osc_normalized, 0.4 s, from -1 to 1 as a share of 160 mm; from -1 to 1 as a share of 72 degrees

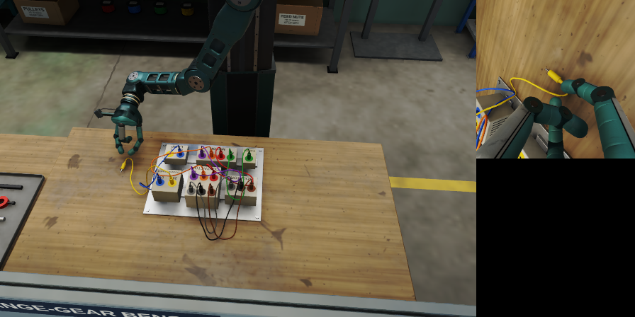R 131 -411 887, 62 -16 -76, -74 19 -64, 27, tips 0 29 106, 15 9 153, -16 9 153. Base. Camera 988 -69 1866, -63 3 -77, 5 100 0

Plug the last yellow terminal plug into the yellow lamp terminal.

[0.098, -0.035, -0.110, 0.004, 0.003, 0.001, 0.63, 0.000, 0.000, 0.000, 0.000, 0.000, 0.000, 0.000, 0.000, 0.000, 0.000, 0.000, 0.000]
